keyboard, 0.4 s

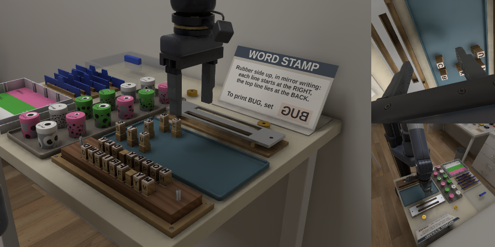R 13 253 647, 0 100 -2, -67 -2 -74, 72. Base. Camera 333, 0 41 91, 100 -1 0

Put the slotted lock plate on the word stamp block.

> d63 w38 j1
